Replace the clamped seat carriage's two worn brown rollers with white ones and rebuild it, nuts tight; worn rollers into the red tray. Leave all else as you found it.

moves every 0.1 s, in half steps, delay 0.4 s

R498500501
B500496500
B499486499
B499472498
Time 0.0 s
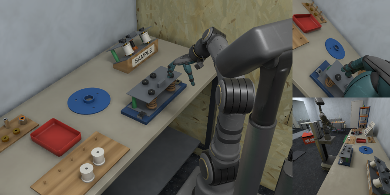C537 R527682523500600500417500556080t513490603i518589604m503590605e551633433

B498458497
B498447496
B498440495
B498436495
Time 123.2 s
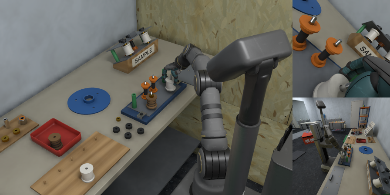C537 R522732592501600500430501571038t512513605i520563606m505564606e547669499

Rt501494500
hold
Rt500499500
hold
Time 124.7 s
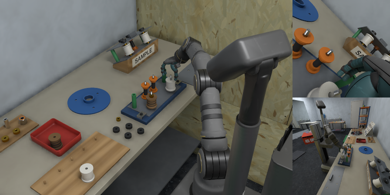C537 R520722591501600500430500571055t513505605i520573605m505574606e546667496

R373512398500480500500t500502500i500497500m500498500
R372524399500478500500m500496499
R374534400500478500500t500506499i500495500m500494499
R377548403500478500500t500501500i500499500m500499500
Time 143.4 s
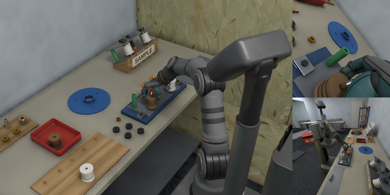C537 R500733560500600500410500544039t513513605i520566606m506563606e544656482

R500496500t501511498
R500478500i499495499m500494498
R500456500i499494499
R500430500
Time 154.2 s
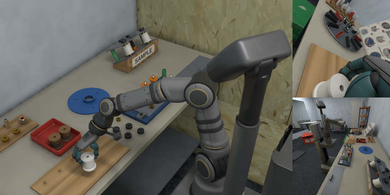C537 R443726469499600500408500460035t513514604i520562605m505562605e536650461

R585472640503516501500
R585476640503518501500
R586478642502518499500
R586480642500518500500
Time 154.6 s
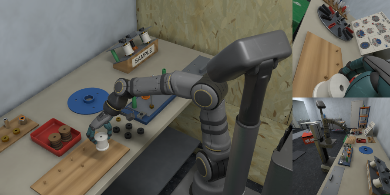C537 R455719488499600500406499466035t513514604i520562605m505562605e541648459

R586480642500516500500
R585482640501516502500
R585484640503516501500
R585486640503516501500e515526575
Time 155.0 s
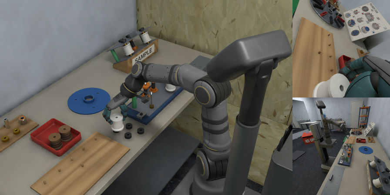C537 R468715509499600501403499474035t513514604i520562605m505562605e543649461

R586488642503514501500
R586492638500514500500
R577496625500512500500
R565500604
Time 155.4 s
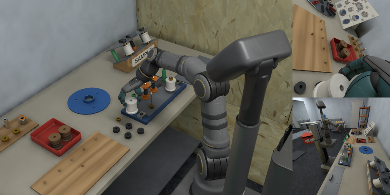C537 R481712530498600501402498482035t513514604i520562605m505562605e543651470

R543502570503506501500t502513498m500492498
hold
hold
R501500504
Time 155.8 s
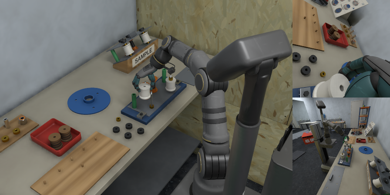C537 R494711551498600502401498490035t513514604i520562605m505562605e546656483

hold
hold
hold
hold
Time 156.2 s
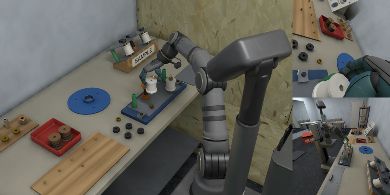C537 R499711560498600503400498492035t514514605i520562605m505562605e547660488

hold
R497498499t499513498
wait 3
R500506500
R502512499
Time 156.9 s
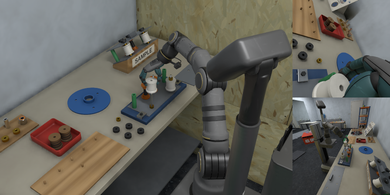C537 R499711560498600503400498492035t514514605i520562605m505562605e547660489

R502518499
R502524499
R500540500
R500556500
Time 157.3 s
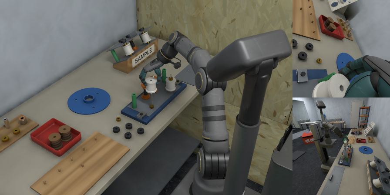C537 R499711560498600503400498492035t513514605i520562605m505562605e547660488

R500574500
R500582500
R500580500
R499570498t501510498i499495499m500494498
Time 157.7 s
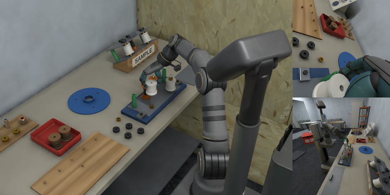C537 R499715560498600503400498492035t513514605i520562605m505562605e547660489

R499548498t500503500i500498500m500498500
Rt500499500i500501500m500501500
R500510500t500499500i500502500m500502500
Rt500499500i500502500m500502500
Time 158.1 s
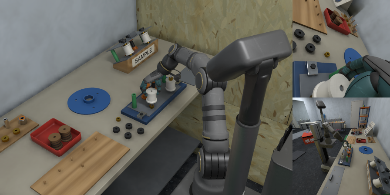C537 R499727560498600503400498492035t513514605i520562605m505562605e547662491

Rt500498500i500503500m500502500
Rt500495500i500506500m500506500
Rt500493500i500509500m500509500
hold
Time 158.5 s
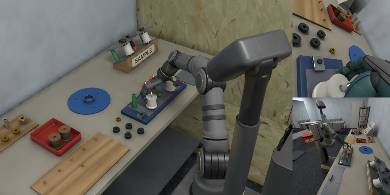C537 R499733560498600503400498492038t513512605i520563605m505563605e548663492

Rt500497500
hold
hold
hold
hold
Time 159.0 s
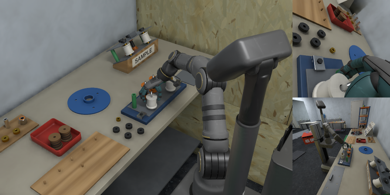C537 R499733560498600503400498492053t513506605i520571605m505572605e548663492

R500470500
R497438499
R484400494499504498500
R464386486499508498500t500503500i500497500m500497500
R425412469497516499500t500509500i500492500m500492500
R390456454497524499500t500512500i500488500m500488500
R366508444497530499500t500511500i500489500m500489500
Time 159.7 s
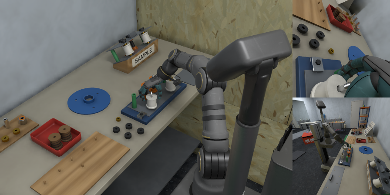C537 R499730560498600503400498492055t513505605i520573605m505573605e548662491

R360548442496534498500t500503500i499498500m500498500
R369582445496534498500i500498500m500498500
R386604452497534499500t499500500
R414614464497528499500t500505499i500496499m500496499
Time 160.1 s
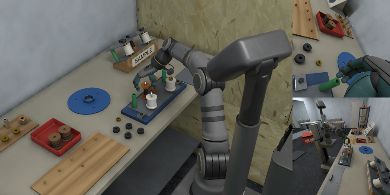C537 R493716557499600502400499497046t513509605i520568605m505569605e544659486

R444610476500522500500t500502500i500498500m500498500
R471582486500514500500t500503500i500498500
Rt501507499i499496500m500497499
Rt500501500i500501500m500499500
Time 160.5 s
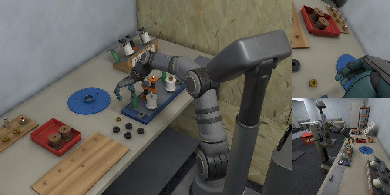C537 R470725548500600500401500517034t513515605i520561605m505562605e538658483

Ri500501500m500501500
Rm500501500
Rm500501500
hold
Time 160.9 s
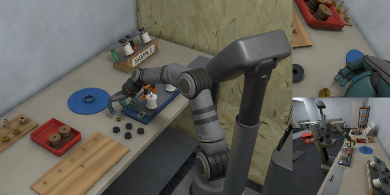C537 R463739545500600500403500526027t513519604i520558605m505559605e534660485

hold
R499500503
hold
R501500502
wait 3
R499514503
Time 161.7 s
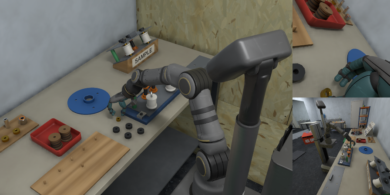C537 R463740545500600500404500527027t513519604i520559605m505559605e534660486

R499530503
R499540503
R500540500t500503500i500497500m500498500
R500528500t500505500i500495500m500496500
R500516500
Rt500505500i500495500m500496500
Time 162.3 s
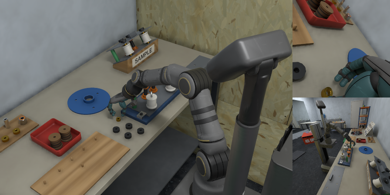C537 R463741545500600500404500526027t513519604i520559605m505559605e534661486

Rt500504500i500495500m500496500
Rt500504500i500495500m500496500
Rt500499500i500499500m500496500
Rt500501500i500499500m501500500
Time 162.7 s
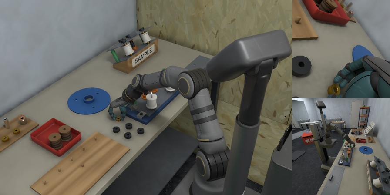C537 R463747545500600500404500526020t513523604i520555605m505556605e533663488

Rt500506498i499497499m500499499
Rt501511497i499495499m500498499
Rt501509498
R500492500m500497499
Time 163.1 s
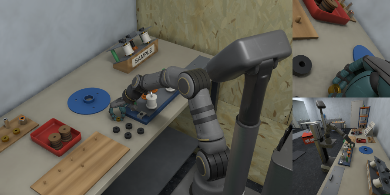C537 R463747545500600500404500526015t513525605i520552606m505553605e533663488

R500482500i499495498
R500468500t501508498m500496499
R501460502
R501466502
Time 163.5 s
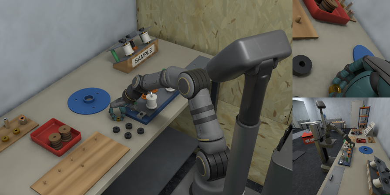C537 R463747545500600500404500526014t513526604i520552606m505553605e533663488

Rt501509498
Rt501509497
Rm499496498
hold
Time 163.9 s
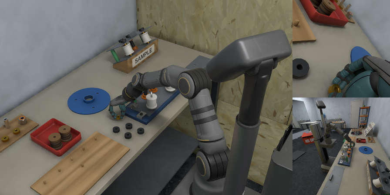C537 R463744545500600500404500527013t513526605i520551605m506553605e533661487

Rt502509497
R500494500500502500500
R505470504500504500500
R515440507500510500500
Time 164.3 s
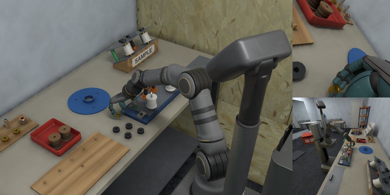C537 R463741545500600500404500527013t513526604i520552605m506553605e534661486

R541410518500516500500t500510498i499494499
R568392528500524500500i499494498
R598390539500530500500
R616396548500534500500t501511497
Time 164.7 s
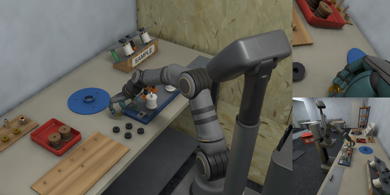C537 R464740545500600500404500527013t513526604i520552605m505552605e534660486

R632416554500536500500
R636438556499534498500
R622476549499528498500
R598510539499522498500
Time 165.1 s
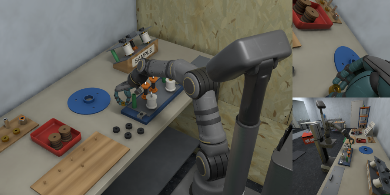C537 R472726549500600500407500537013t512526605i520551605m505552605e537655479

R564522526500514500500
hold
hold
hold
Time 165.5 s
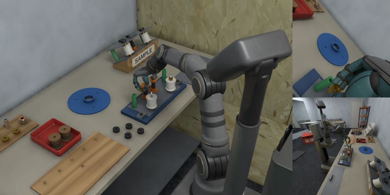C537 R491715557500600500415500553013t512526605i520551605m505553605e543652474

hold
hold
R497506499
R497512499
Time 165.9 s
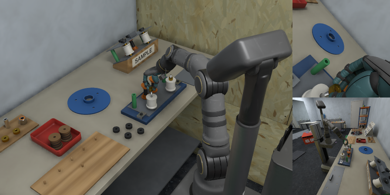C537 R499718560500600500419500558013t512526605i520551605m505553605e544652474

R497516499
R498518501
R500524500
R500530500
R500536500
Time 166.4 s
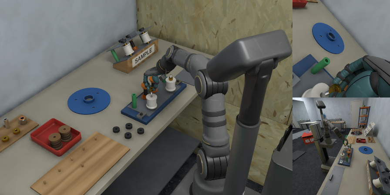C537 R499718560500600500419500558013t512526605i520551605m505553605e544652474

R500538500t501508498i499496499m500497499
R500530500t500503500i500499500m500499500
Rt500499500i500501500m500501500
R498508501t500499500i500501500m500501500
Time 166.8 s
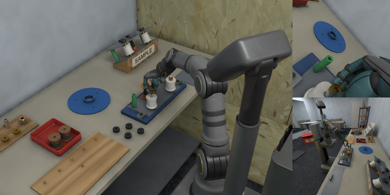C537 R499722560500600500419500558013t512526605i520551605m505553605e544653475

Rt500498500i500502500m500502500
Rt500498500i500503500m500503500
Rt500495500i500505500m500505500
Rt501495500
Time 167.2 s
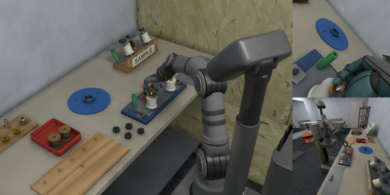C537 R499726560500600500419500558014t512526605i520552606m505553605e544653477

Rt501495499i500503500m500502500
Rt501496499
Rt500499500
Rt500501500m501500500
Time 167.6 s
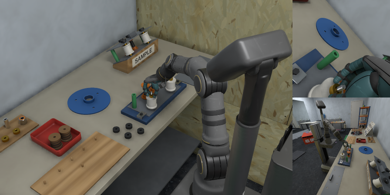C537 R499727560500600500419500558020t512523605i520555605m505556605e544653477

hold
hold
R500472500
R500446500
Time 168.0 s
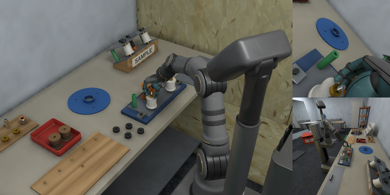C537 R499727560500600500419500558027t513518604i520558605m505558605e544653477

R502428503
R505428507
R506446508
hold
hold
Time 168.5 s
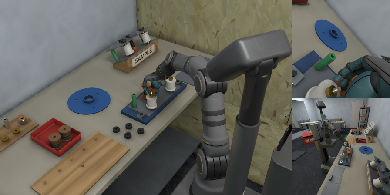C537 R499723560500600500419500558026t513520604i520558605m506558605e544653476

hold
hold
hold
B499496500
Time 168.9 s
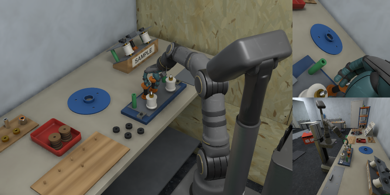C537 R500715561500600500419500558026t513520604i520558605m506558605e544652474

B497486500
R501500502 B493472500
B490458500
B488447500
B487441500
